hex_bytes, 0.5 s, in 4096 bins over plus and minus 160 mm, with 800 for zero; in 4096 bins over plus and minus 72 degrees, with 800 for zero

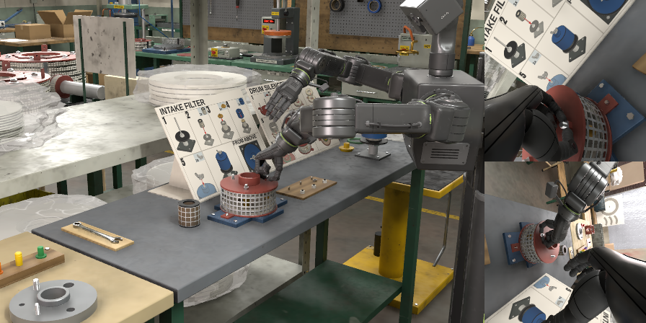R 108 383 1815, -52 84 15, -27 0 -96, 72, tips 13 -3 104, 18 82 105, 4 81 105, -11 82 102, -23 82 89. L 72 532 1632, -10 98 -16, 83 0 -55, 2, tips 14 -29 90, 15 -51 90, 5 -37 59, -8 -34 52, -18 -34 47. Base. Camera 614, 0 28 96, 100 -1 0

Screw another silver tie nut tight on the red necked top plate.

8018047FE8008008001AD8008008008008008008008008008008008008008008007FC7E28038FF7FDD5DFFF7F686F8617E579A8558007FF7D38048027DB8057F57D4800800800
